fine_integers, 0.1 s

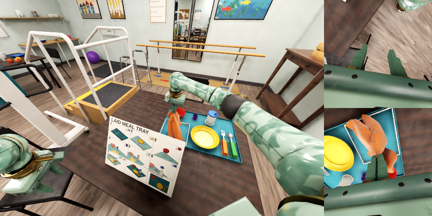R 599 -260 221, -1 0 -100, 65 76 -1, 2. L 384 311 216, 0 0 -100, -98 22 0, 46. Base. Head -18 40. Camera 134 -26 677, 73 -24 -64, -31 -95 0
59851,-26023,22080,-10930,-29401,96,208,38431,31129,21573,-19593,24494,-4,4617,0,0,0,-3179,6983

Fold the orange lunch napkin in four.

59827,-26053,22082,-10926,-29404,94,449,38407,31102,21580,-19583,24485,-7,4617,1681,676,335,-3172,6983
